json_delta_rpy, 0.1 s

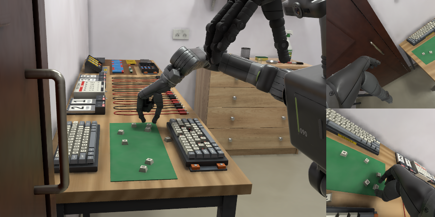R 538 -261 30, 0 0 -100, 95 -31 0, 10, tips 15 29 124, 15 64 125, 7 44 74, -10 40 66, -21 39 60. L 462 298 320, 0 0 -100, -100 0 0, 96, tips 15 12 123, 21 -106 124, 4 -106 125, -13 -107 122, -28 -104 102. Base. Camera 678 793 387, -17 -94 -29, -99 16 4

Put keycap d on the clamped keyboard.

{"right": {"position": {"x": 0.0, "y": 0.0, "z": -1.9}, "rotation": {"roll": 0.0, "pitch": 0.0, "yaw": -0.5}, "grip": 0.03, "thumb": {"thumb_x": 0.0, "thumb_y": 1.1, "thumb_z": 0.0}, "index": {"index_x": 0.2, "index_y": -1.1, "index_z": 0.1}}}
